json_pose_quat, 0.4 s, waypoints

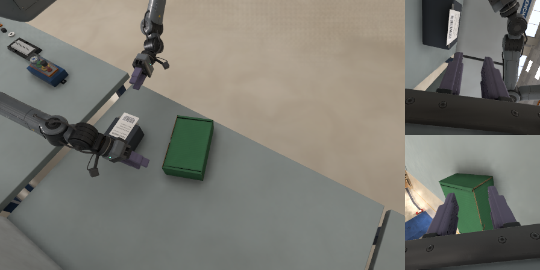R 372 -210 132, 66 20 -72, -69 -20 -69, 46. L 141 64 142, 20 -98 -9, 2 -9 100, 30. Base. Camera 775 -366 932, -29 39 -87, 87 49 -7
{"right": {"position": [0.372, -0.210, 0.132], "rotation": [0.301, -0.742, 0.557, -0.222], "gripper": 0.046}, "left": {"position": [0.141, 0.064, 0.142], "rotation": [0.670, 0.736, 0.074, 0.065], "gripper": 0.030}, "base": [0.000, 0.000, 0.000]}

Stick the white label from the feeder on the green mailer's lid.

{"right": {"position": [0.374, -0.215, 0.133], "rotation": [0.300, -0.742, 0.556, -0.223]}, "left": {"position": [0.145, 0.059, 0.143], "rotation": [0.672, 0.734, 0.073, 0.066]}, "base": [0.030, -0.047, -0.107]}
